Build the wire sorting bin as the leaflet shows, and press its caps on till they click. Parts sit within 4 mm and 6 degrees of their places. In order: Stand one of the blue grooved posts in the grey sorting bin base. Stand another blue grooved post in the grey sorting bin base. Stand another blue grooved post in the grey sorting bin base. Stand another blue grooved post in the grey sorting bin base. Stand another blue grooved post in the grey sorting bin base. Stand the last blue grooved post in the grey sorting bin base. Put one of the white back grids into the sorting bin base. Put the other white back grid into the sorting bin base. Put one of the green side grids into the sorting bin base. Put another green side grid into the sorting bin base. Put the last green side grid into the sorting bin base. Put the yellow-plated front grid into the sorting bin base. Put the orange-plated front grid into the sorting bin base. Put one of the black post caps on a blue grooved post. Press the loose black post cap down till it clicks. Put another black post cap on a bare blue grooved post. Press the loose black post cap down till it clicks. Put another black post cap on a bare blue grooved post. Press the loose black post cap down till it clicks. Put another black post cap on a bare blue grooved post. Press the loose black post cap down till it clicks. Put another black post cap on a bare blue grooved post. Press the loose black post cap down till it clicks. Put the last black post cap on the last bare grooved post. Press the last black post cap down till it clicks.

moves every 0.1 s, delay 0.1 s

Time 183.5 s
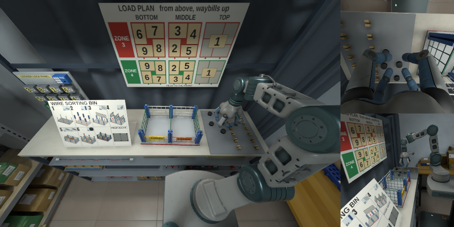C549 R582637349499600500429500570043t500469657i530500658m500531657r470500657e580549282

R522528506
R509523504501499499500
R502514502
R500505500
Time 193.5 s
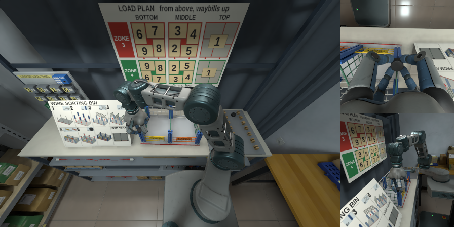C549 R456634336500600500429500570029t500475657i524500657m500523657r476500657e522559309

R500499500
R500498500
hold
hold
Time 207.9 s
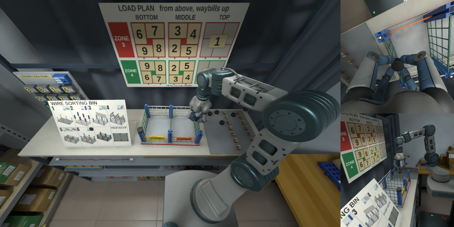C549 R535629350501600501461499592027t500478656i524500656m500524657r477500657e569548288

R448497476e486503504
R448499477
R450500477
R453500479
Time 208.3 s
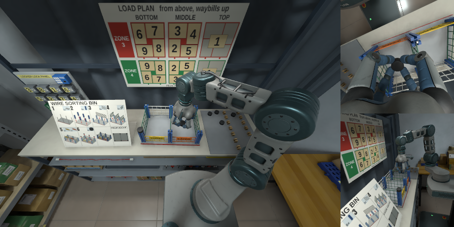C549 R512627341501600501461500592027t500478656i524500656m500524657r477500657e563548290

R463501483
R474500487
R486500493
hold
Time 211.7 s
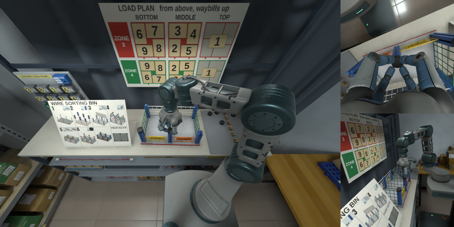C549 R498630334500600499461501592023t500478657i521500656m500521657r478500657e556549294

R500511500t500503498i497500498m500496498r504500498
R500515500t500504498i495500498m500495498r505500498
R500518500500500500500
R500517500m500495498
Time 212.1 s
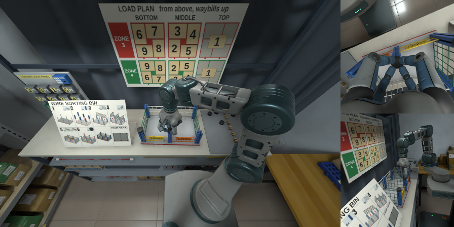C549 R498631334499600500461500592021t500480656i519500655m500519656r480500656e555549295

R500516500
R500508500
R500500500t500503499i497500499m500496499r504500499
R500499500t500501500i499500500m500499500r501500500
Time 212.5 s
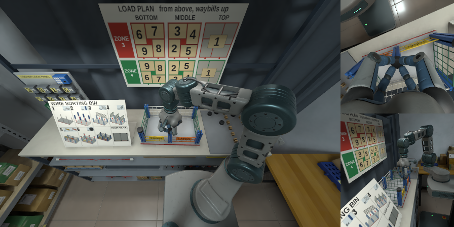C549 R498631334499600500461500592021t500480656i519500656m500520656r480500656e556549294

Rt500499500i501500500m500501500r499500500
Rt500496500i504500500m500504500r496500500
Rt500495500i505500500m500505500r495500500
hold
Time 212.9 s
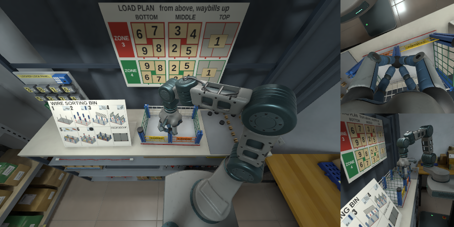C549 R498630334500600500461500592023t500479656i520500656m500520656r479500656e556549294

Rt500497500i503500500m500504500
Rt500497501i504500501m500504501r497500501
Rt500497501i504500501m500504501r497500501
R500506500r497500501
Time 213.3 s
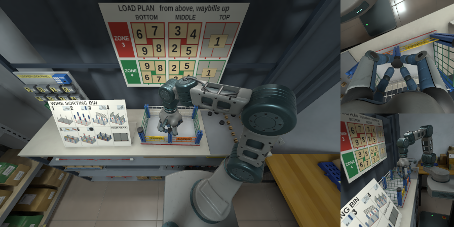C549 R498630334500600500461500592033t500474656i525500656m500525656r475500656e556549294

R500511500t500504500i498500501m500497501r503500501
R500509500m500497501r503500501
Rm500496500r504500500
Rt500501500i499500500m500499500r501500500
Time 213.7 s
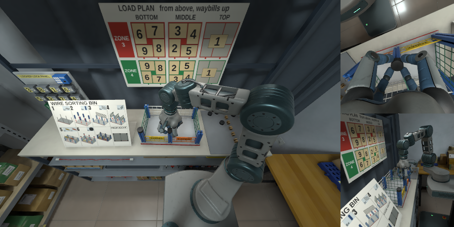C549 R498634334500600500461500592031t500475657i525500657m500525658r475500658e555549294

Rt500504498i493500497m500493497r508500497
Rt500509496i486500493m500486493r514500493
Rt500511495i483500492m500482491r518500491
hold
R499497500m500484493
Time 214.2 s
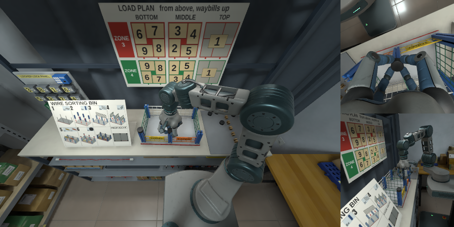C549 R498634334500600500461500592027t500477656i523500656m500523656r477500657e555549294

Rr516500492
Ri485500493
Rm500485493
hold
Rt500507497i489500495m500488495r512500495
Rt500502499i496500498m500496498r504500498
Rt500499500i501500500m500501500r499500500
Rt500497500i503500500m500503500r497500500
Rt500496500i504500500m500504500r496500500
hold
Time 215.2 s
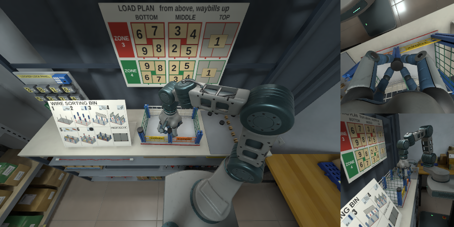C549 R498633334500600500461500592033t500474657i525500657m500525657r474500657e555549294

R501500500r499500499
Rt500499500m500502500r499500500
R501499500t500499500i502500500m500502500r498500500
R501490500t500498500
R505481502i502500501
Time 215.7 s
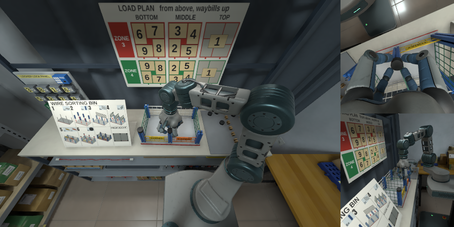C549 R498632334500600500461500592039t500471657i529500657m500529657r471500657e555549294

R520483508500498500500t500499501
R537492514
R547500518500497500500m500501500
R549504519500497500500
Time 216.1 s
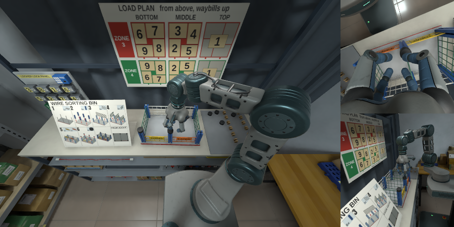C549 R508627338499600500459500591041t500470658i530500658m500530657r470500657e561548291

R549505519500497499500
R549505520500497499500
R550507519500497499500
R549509519500497499500
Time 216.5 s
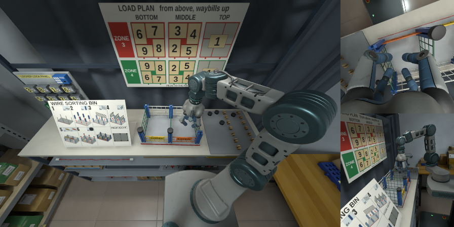C549 R529629346499600500454500589042t500470658i530500658m500530657r470500657e568547288

R549510519
R548510519501498500500
R548512519501497500500
R548513519501497499500e509507508
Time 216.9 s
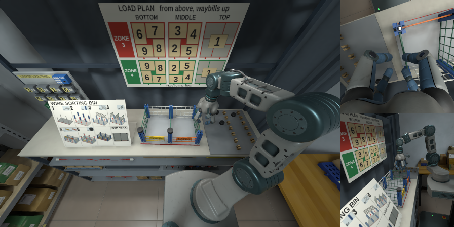C549 R550633354499600500451500587042t500470658i530500658m500530657r470500657e572548288

R547515519500497499500
R547516518500497500500
R546517519501497500500
R546517519501497499500
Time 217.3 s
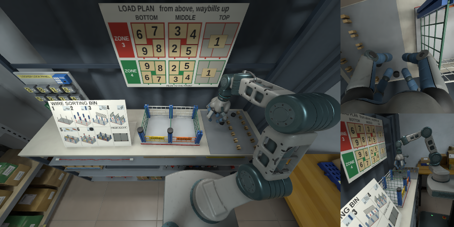C549 R571640361499600499447500585042t500470658i530500658m500530657r470500657e576551293

R545516517501498499500
R542515516501498499500
R533512513
R523508509500499499500
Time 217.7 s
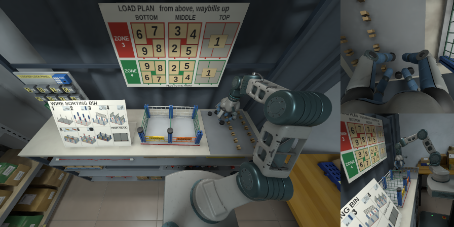C549 R589647368500600500444500583042t500470658i530500658m500530657r470500657e582555300

R511504505
R504501502
R500500500501500500500
hold
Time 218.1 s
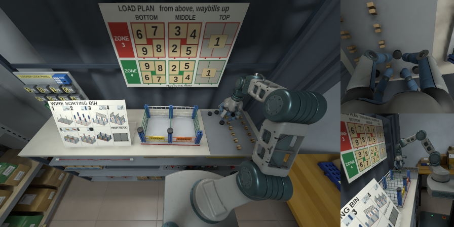C549 R594648370500600500443500582042t500470658i530500658m500530657r470500657e584557304

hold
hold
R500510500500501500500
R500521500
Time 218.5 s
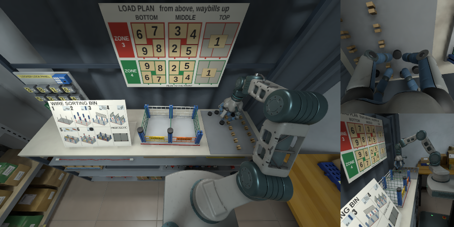C549 R594650370500600500444500583042t500470658i530500658m500530657r470500657e584557304

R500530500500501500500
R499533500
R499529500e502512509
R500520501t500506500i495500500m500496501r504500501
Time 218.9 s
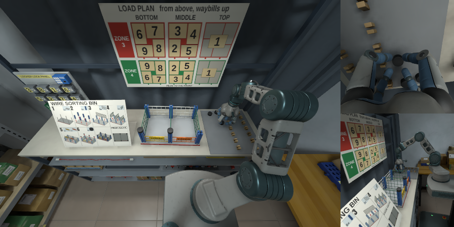C549 R593661370500600500444500583042t500470658i530500658m500530657r470500657e584560307

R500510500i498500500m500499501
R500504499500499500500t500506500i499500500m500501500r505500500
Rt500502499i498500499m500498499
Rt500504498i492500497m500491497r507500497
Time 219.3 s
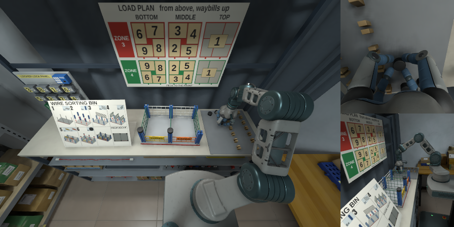C549 R593665370500600500443500583035t500476658i529500658m500531658r475500658e585562309

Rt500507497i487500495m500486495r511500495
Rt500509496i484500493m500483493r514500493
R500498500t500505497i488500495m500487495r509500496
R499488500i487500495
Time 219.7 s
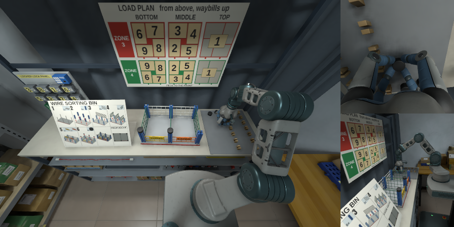C549 R593665370500600500443500582028t500479656i526500657m500527657r479500656e585562309

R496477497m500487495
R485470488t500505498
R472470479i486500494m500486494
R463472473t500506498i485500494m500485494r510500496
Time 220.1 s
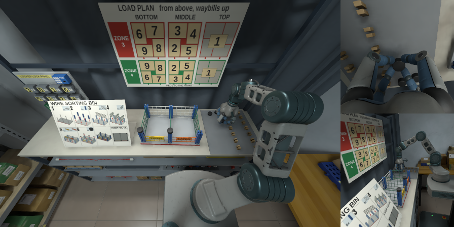C549 R587654365500600501444499583029t500479655i526500657m500527657r479500656e582556301

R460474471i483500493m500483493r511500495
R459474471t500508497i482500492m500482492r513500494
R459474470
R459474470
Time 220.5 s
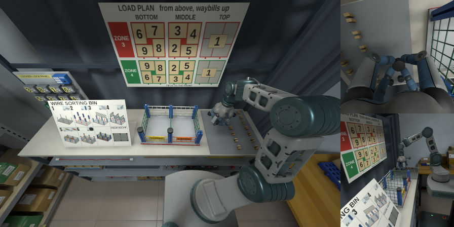C549 R570643353500600501444499583028t500480656i526500657m500526657r479500656e577549287

R459475470r512500494
R459475470
R459475471
R460475472
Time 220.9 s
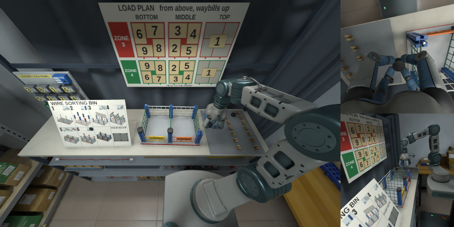C549 R553632341500600501444499583028t500480656i526500657m500526657r479500655e576547275

R463478473
R471489480
R482501487
R491504494
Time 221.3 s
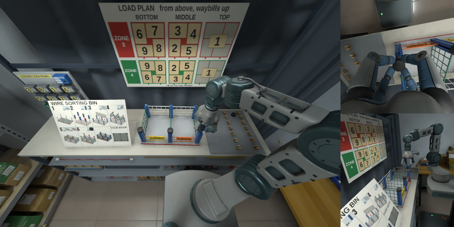C549 R542627333500600501444499583028t500480656i526500657m500526657r479500655e577546272

R497502498
hold
hold
hold
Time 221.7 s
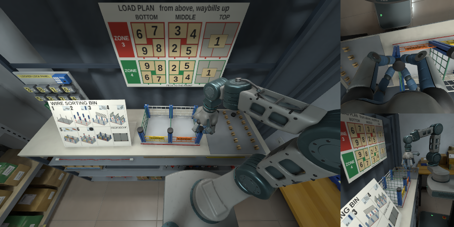C549 R540627332500600500443500582028t500480656i526500657m500526657r479500655e577546272

hold
hold
R502505500
R503509500
R503510500t500507497i482501491m501482492r511501495
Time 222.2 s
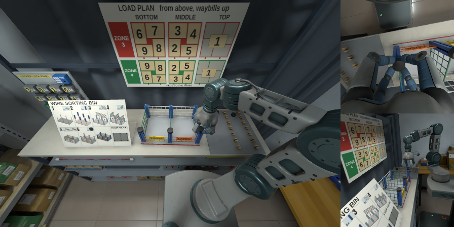C549 R541629332500600500444500583028t500480656i526500657m500526657r479500655e577546272

R501509500i482501491m501482492r511501495
R500508500i482501491m501482492r511501495
R499506500t500505498i486501494m501486494r509501496
R500503500t500502499i495500498m500495498r503500499
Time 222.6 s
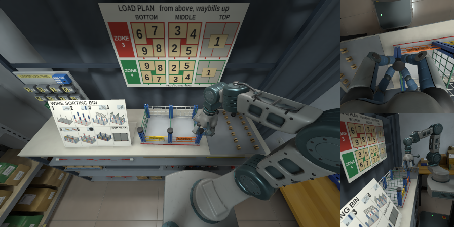C549 R541632332500600500444500583028t500479656i525500657m500526657r479500656e577546273

Rt500499500i501500500m500501500r499500500
Rt500497500i503500500m500503500r497500500
hold
R499501500
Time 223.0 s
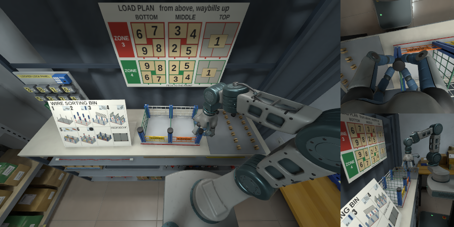C549 R541633332500600500444500583033t500477656i528500657m500529657r476500656e577546273

R499499500t500498500r499500500
R499493500t500497501i499500500m500499500r498500501
R498488501
R498490500
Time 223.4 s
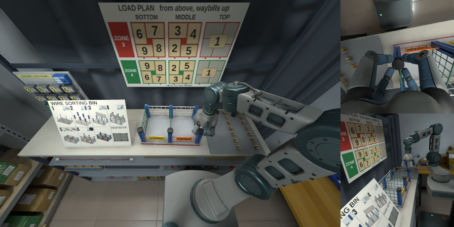C549 R541631332500600500443500582036t500474656i528500657m500529657r475500656e577546272

Rt500498500i500500501r497500500
Rr497500501
Rt500503501i496500501m500496501r503500501
Rt500503501i495500500r503500501
Rt500504500i494500499m500496500r504500500
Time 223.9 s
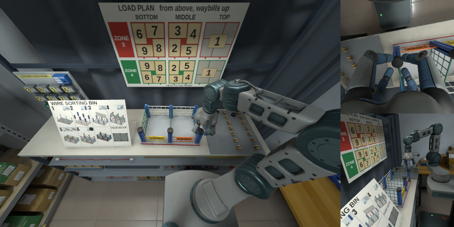C549 R540629332500600500443500583036t500473657i528500658m500528657r473500657e577546272

Rt500501500i498500500m500499500r501500500
Rt500504498i494500497m500494497r506500497
Rt500503500i498500500m500497500r503500500
Rt500504499i494500498m500494498r506500498
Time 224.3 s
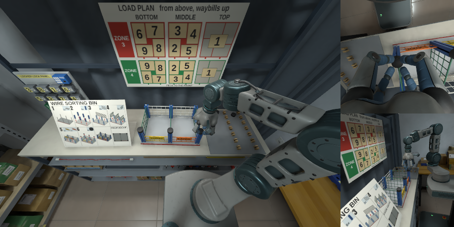C549 R540629332500600500443500583026t500478657i521500656m500523656r478500656e577546272

Rt500506497i489500495m500489495r511500495
R500501500t500501500i499500500m500499500r501500500
R500506500t500498501i505500502m500503502r496500502
R500512500i506500503m500506503r494500503
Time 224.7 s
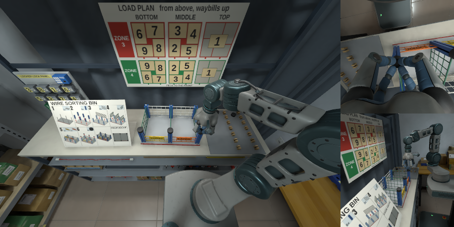C549 R540630332500600501444499583018t500481656i517500655m500518655r483500655e577546272

R501515500t500497502i507500503m500506503r494500503
R500519500i508500504m500506503r493500504
R500519500t500499500i503500502m500501501r497500502
R500518500t500503498i498500500m500497499r502500500
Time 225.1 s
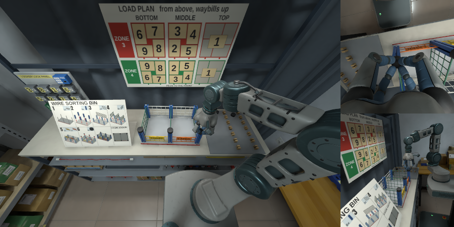C549 R540630333499600502444498583019t500480657i517500655m500518655r482500655e577546273

R500510500
R500502500i497500500m500496499r503500500
R501500500t500499500i501500501m500499500r499500501
Rt500494502i507500502m500507502r493500502
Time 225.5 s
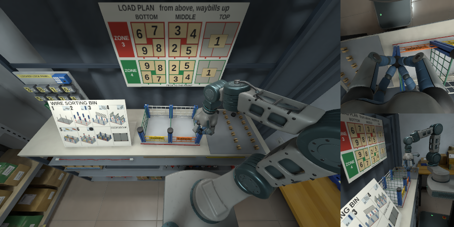C549 R540630332500600501444499583017t500481655i517500655m500517655r482500655e577546272

Rt500490502i511500502m500511502r489500502
R500501500i512500502m500512502r489500502
Rm500510501
Ri503500501m500504501
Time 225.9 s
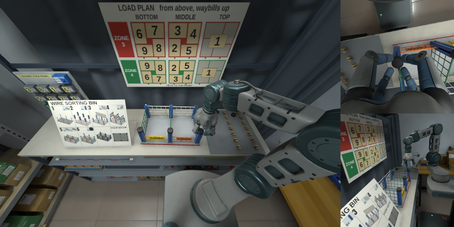C549 R541630332500600500444500583038t500472657i528500657m500528657r472500657e577546272

Rr499500500
R500501500
R500506500m500499500
R500511500
R500509501
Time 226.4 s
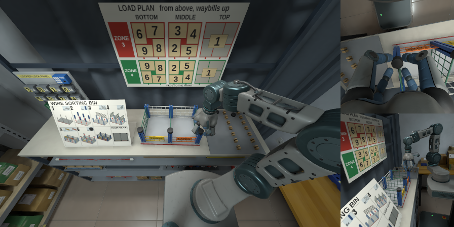C549 R540632332500600500443500583039t500471657i529500658m500529658r471500657e577546273

R500504500
hold
Rt500505500i494500500m500494500r504500500
hold
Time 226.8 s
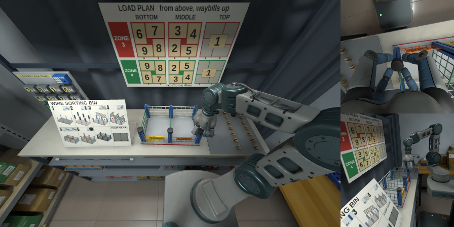C549 R540633332500600500443500583039t500471657i529500658m500529658r471500657e577546273

Rt500505500i494500500m500494500r504500500
Rt500501500i499500499m500499499r505500500
Rt500503498i494500497m500494497r504500498
Rt500508496i487500494m500487494r510500495
Rt500509496i485500494m500485494r512500495
R500499500r511500495
R500498500
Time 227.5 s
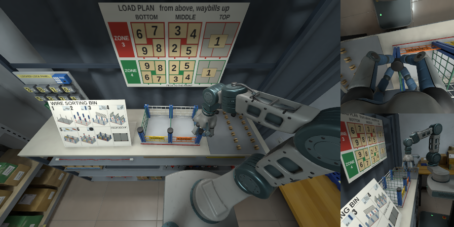C549 R540633332500600500444500583029t500476657i524500657m500524657r476500657e577546273

Ri487500494
R500498500i486500494m500485494r512500495
Rt500510496i484500493m500484493r514500494
Rt500511495i482500491m500482491r516500492
Rt500509496i486500493m500486493r512500494
Rt500503499i495500498m500495498r504500498
Rt500499500i501500500m500501500r499500500
Rt500496500i503500500m500503500r497500500
Rt500495500i505500500m500505500r495500500
R500499500
Ri504500500m500504500r498500500
